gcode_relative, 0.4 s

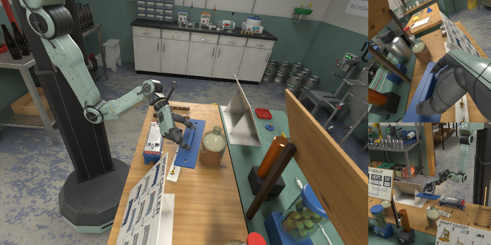R 565 364 239, 52 66 -55, 69 -70 -19, 57, tips 19 4 149, 19 106 150, 8 54 76, -13 52 68. Base. Camera 1025 3 757, -65 46 -61, 52 85 9

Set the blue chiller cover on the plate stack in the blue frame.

G91 G1 X-88.3 Y-19.7 Z-24.2 A-4.1 B-2.7 C4.6 S41.9
